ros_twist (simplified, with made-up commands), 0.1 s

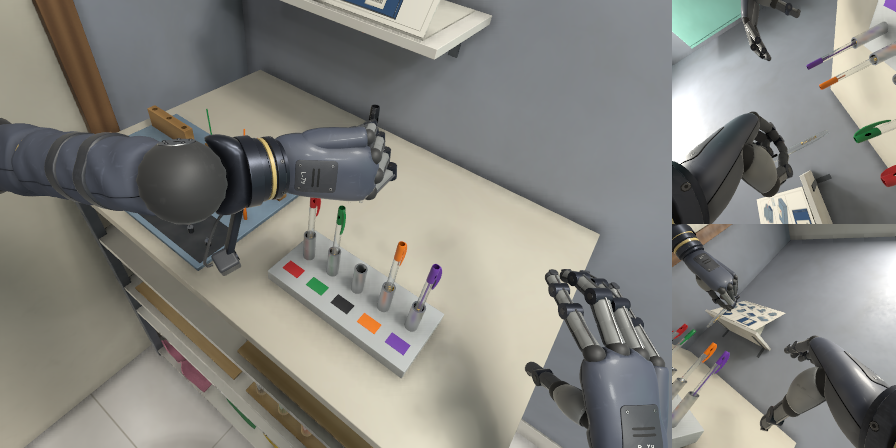R 542 -254 181, 68 60 -42, 32 28 91, 96, tips 15 -12 123, 21 106 124, 4 106 125, -13 107 122, -28 104 102. L 561 9 268, 95 22 -21, -24 97 -7, 0, tips 17 -39 105, 19 -50 107, 7 -45 64, -10 -42 57, -21 -41 52. Base. Camera 214 -182 553, 58 38 -72, 61 -79 8

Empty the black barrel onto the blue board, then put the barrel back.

right_twist: {linear: {x: 0.000, y: 0.000, z: 0.000}, angular: {x: 0.00, y: 0.00, z: 0.00}}
right_gripper: {position: 0.096}
right_thumb: {thumb_x: 0.000, thumb_y: 0.000, thumb_z: 0.000}
right_index: {index_x: 0.000, index_y: 0.000, index_z: 0.000}
right_middle: {middle_x: 0.000, middle_y: 0.000, middle_z: 0.000}
right_ring: {ring_x: 0.000, ring_y: 0.000, ring_z: 0.000}
right_little: {little_x: 0.000, little_y: 0.000, little_z: 0.000}
left_twist: {linear: {x: -0.005, y: -0.051, z: -0.024}, angular: {x: 0.29, y: -0.31, z: -0.51}}
left_gripper: {position: 0.000}
left_thumb: {thumb_x: 0.000, thumb_y: 0.000, thumb_z: 0.000}
left_index: {index_x: 0.000, index_y: 0.000, index_z: 0.000}
left_middle: {middle_x: 0.000, middle_y: 0.000, middle_z: 0.000}
left_ring: {ring_x: 0.000, ring_y: 0.000, ring_z: 0.000}
left_little: {little_x: 0.000, little_y: 0.000, little_z: 0.000}
cmd_vel: {linear: {x: 0.000, y: 0.000}, angular: {z: 0.00}}
